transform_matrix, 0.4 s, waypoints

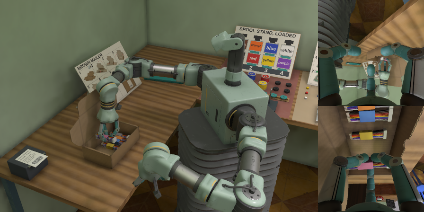R 546 -137 895, 9 11 -99, -32 95 7, 16, tips 0 -15 144, 10 2 145, -21 11 146. L 436 223 970, -1 -57 -82, 87 40 -29, 45, tips 0 31 133, 27 -15 132, -26 -15 133. Base. Camera 607 1079 1817, -20 -82 -54, -97 25 -1
right matrix: -0.944 -0.317 0.095 0.546 -0.306 0.946 0.110 -0.137 -0.124 0.075 -0.989 0.895; gripper: 0.016; thumb: 0.000 -0.015 0.144; index: 0.010 0.002 0.145; middle: -0.021 0.011 0.146
left matrix: -0.494 0.869 -0.006 0.436 0.713 0.402 -0.575 0.223 -0.497 -0.288 -0.818 0.970; gripper: 0.045; thumb: 0.000 0.031 0.133; index: 0.027 -0.015 0.132; middle: -0.026 -0.015 0.133
base: 0.000 0.000 0.000

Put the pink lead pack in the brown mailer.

right matrix: -0.946 -0.313 0.078 0.551 -0.307 0.948 0.087 -0.134 -0.101 0.059 -0.993 0.825; gripper: 0.001; thumb: -0.001 -0.013 0.144; index: -0.006 0.005 0.138; middle: 0.000 0.004 0.135
left matrix: -0.494 0.869 -0.006 0.436 0.713 0.402 -0.575 0.222 -0.497 -0.288 -0.818 0.970; index: 0.026 -0.015 0.132; middle: -0.027 -0.015 0.132
